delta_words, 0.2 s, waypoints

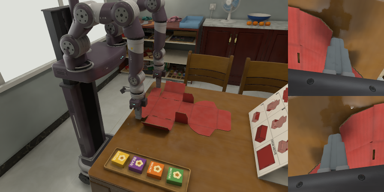R -44 600 760, 0 100 0, 36 0 93, 0. L 81 598 1078, 0 100 0, 36 0 93, 0. Base. Camera 1432, -1 53 85, 100 3 0

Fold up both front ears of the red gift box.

R down 14 near 12 tipaway 0 L right 6 down 16 away 12 tipaway 0 open 1 B500500500
